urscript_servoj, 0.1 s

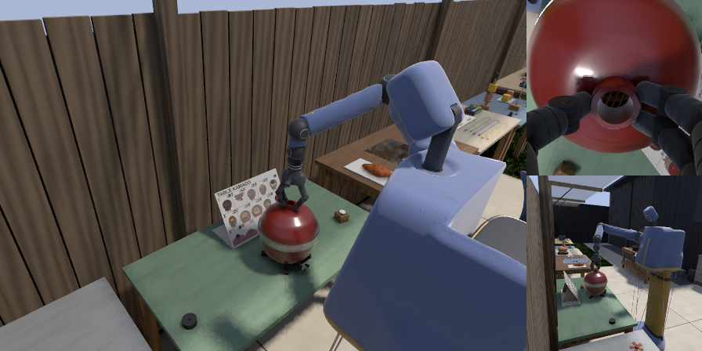R joints 107 45 -117 120 -71 2 144, 651 -238 331, 1 1 -100, 94 34 1, 38, tips 0 -32 177, 15 29 179, -15 28 178. Torso joints 855. Base. Camera -162 720 1211, 62 -59 -51, -68 -74 3
servoj([1.8617, 0.7776, -2.0369, 2.0980, -1.2417, 0.0392, 2.5063])
rq_move(192)
set_thumb([0.000, -0.032, 0.177])
set_index([0.015, 0.029, 0.179])
set_middle([-0.015, 0.028, 0.178])
set_torso([0.855])
set_base([0.000, 0.000, 0.0000])

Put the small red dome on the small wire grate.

servoj([1.8592, 0.7746, -2.0371, 2.0975, -1.2399, 0.0396, 2.5076])
rq_move(185)
set_thumb([0.000, -0.034, 0.177])
set_index([0.015, 0.033, 0.179])
set_middle([-0.015, 0.031, 0.178])
set_base([0.000, 0.000, 0.0006])
